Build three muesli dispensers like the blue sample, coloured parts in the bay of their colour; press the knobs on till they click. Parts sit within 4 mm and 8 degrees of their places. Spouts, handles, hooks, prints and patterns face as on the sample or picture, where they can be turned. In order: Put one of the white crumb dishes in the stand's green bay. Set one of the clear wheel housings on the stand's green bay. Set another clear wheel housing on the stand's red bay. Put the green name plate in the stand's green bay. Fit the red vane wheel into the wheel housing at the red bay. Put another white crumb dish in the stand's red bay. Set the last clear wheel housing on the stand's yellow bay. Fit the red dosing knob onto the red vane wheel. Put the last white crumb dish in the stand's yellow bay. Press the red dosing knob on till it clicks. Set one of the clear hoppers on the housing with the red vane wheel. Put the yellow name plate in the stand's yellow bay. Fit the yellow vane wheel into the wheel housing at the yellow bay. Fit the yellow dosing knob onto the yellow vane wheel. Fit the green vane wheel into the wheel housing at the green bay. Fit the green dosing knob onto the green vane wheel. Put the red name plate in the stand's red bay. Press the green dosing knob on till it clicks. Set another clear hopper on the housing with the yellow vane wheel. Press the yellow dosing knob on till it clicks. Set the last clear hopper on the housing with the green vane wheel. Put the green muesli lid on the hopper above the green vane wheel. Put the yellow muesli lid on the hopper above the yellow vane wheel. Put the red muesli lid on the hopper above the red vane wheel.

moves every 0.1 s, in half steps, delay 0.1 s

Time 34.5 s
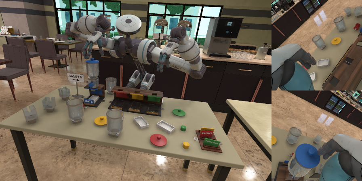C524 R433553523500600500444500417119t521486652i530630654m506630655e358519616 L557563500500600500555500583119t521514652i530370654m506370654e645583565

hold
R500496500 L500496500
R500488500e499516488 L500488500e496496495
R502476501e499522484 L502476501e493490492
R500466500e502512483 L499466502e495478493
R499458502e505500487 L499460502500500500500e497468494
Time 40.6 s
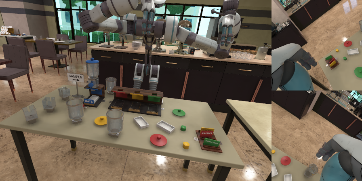C524 R519506469502600500485500401105t522495653i530620655m506621654e424499526 L643518501500600500527500596114t522509653i530376655m506375654e701540591

R409556493500496496500t500510500i500490500m500489500e416548558 L420574511500534500500t500499500i500501500m500501500
R405558492500496496500t500506500i500490500m500489500 L418578511501536503500i500499500
R403558492500496496500t500506500i500497500m500495500 L418578511501536503500
R403556495500496496500t500505500i500497500m500497500 L418578511501536503500m500499500
R403558495500496496500 L417578513500536500500
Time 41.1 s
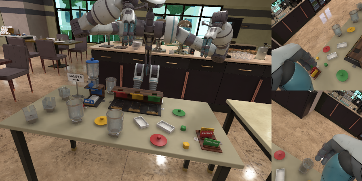C524 R495521467505600500489500401079t522508653i530608655m506607654e403511541 L622537504500600500555500583112t522508653i530376655m506376654e698549593

R404560493501496494500t500501500i500500499e431536581 L418578511499536502500
R403560492498496495500t500501500i500501500 L418576511499534502500
R403558492498496495500i500499500 L418578511501534503500
R404560493500496496500 L418580511501536503500
R404558493500496496500 L421580509499536502500e491508473
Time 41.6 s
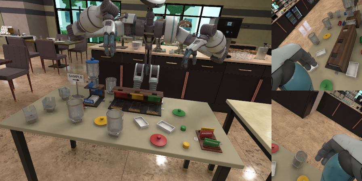C524 R471536465510600500493501400076t522510653i530606655m506606654e386520562 L600558508500600500578500562112t522508653i530376655m506376654e697551591

R404558493500496496500 L421582509499536502500e483520467
R404558493498496495500 L423584510499536502500e473538461
R403556492498496495500 L426584509499536502500e463556463
R402562494500496496500 L427588510501534503500
R403558492498496495500 L428588508499534502500
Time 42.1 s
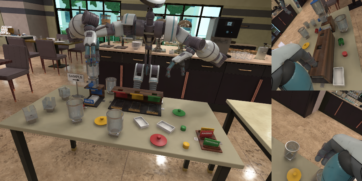C524 R446551464514599500497501400075t522511653i530605655m506606654e376526580 L580579510499600500594501534112t522508653i530376655m506376654e692558583

R404560493498496495500e480506557 L431592507500536500500
R404560493498496495500e483504550 L433592508500536500500
R404558493497496496500e486500540 L436592507499534502500
R403560495499496497500 L439592509499532502500
R403556495499496497500 L446586508499530502500
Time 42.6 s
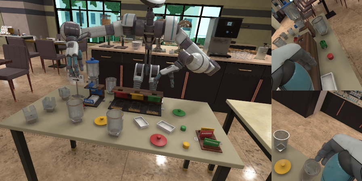C524 R421567462518598500502500400075t522511653i530605655m506606654e371527594 L563603513499600500600501503112t522508653i530376655m506376654e678576575

R403556492498496495500 L454578506500526500500
R404560493498496495500 L471570503500516500500
R404560493498496495500 L486556502
R404558493499496497500 L496534503500502500500
R406558494499496497500
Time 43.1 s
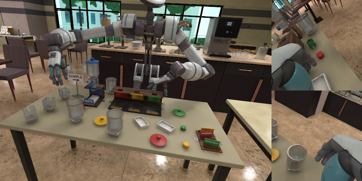C524 R396582460523597500506499400075t522511653i530605655m506606654e370531599 L554622514499600501599501487112t522508653i530376655m506376654e668586573

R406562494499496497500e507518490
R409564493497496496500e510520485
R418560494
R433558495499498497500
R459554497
